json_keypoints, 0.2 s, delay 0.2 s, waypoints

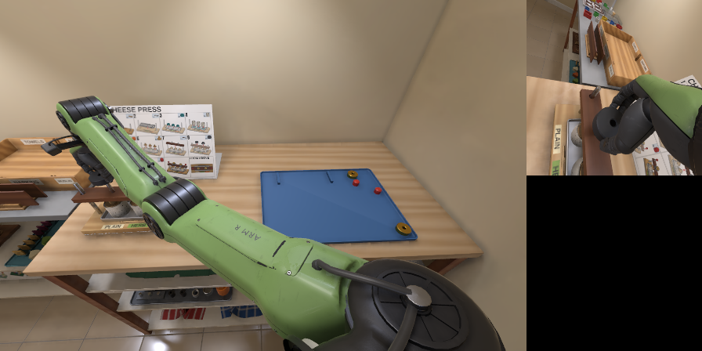R 738 53 1060, 0 0 -100, 92 39 0, 49, tips 15 13 125, 24 78 126, 6 77 125, -10 43 56. Base. Head -38 41. Camera 117 -51 1431, 59 -46 -66, -61 -79 0
{"arm": {"points": [737.4, 52.7, 1180.1, 705.6, 39.3, 1060.1, 769.4, 66.1, 1060.2], "thumb": [14.7, 13.5, 124.6], "index": [23.6, 77.8, 125.6], "middle": [6.1, 77.5, 124.7], "ring": [-9.8, 42.9, 55.7]}, "base": [0.0, 0.0, 0.000], "head": [-0.661, 0.721]}

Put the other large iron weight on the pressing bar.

{"arm": {"points": [739.3, 51.8, 1169.0, 714.2, 41.5, 1048.9, 764.7, 62.7, 1049.1], "thumb": [17.2, 49.1, 115.5], "index": [21.6, 58.1, 121.6], "middle": [5.8, 60.6, 119.8], "ring": [-9.8, 42.9, 55.6]}, "base": [1.0, 0.0, 0.001], "head": [-0.658, 0.722]}
